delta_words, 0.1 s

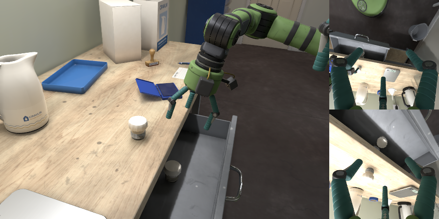R 73 352 537, -25 97 -3, 80 18 -58, 101. L 253 112 281, 0 100 0, 39 0 -92, 102. Camera 594, 2 52 85, 100 -4 0

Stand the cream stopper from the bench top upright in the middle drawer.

R left 67 up 15 away 20 tipnear 5 cw 2 tipright 1 L right 0 tipaway 0
